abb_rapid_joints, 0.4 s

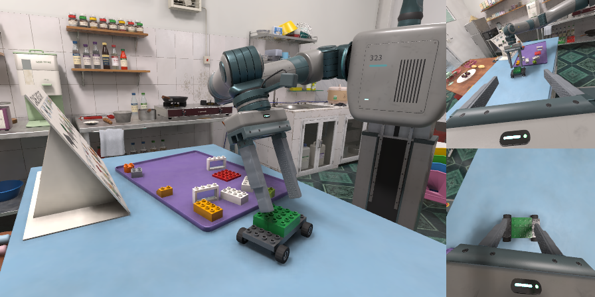R joints 76 24 -72 80 -91 78 -34, 706 -26 923, 4 43 -90, 100 -7 1, 76. L joints 31 56 -2 106 -61 79 -53, 562 304 1109, 25 -90 -35, -97 -20 -17, 128. Torso joints 685. Base. Camera 1102 204 1135, -70 -67 -26, -69 72 1
T_ROB_R: MoveAbsJ [75.9,24.0,-71.9,80.1,-91.4,77.5,-33.6], vmax, fine, tool0;
T_ROB_R: g_MoveTo 76.3;
T_ROB_L: MoveAbsJ [30.8,55.5,-1.5,106.1,-61.4,78.7,-53.2], vmax, fine, tool0;
T_ROB_L: g_MoveTo 128.0;
Set_torso [684.8];
Set_base [0.0,0.0,0.0];

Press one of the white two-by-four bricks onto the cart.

T_ROB_R: MoveAbsJ [75.5,30.8,-72.2,92.1,-98.4,75.0,-9.6], vmax, fine, tool0;
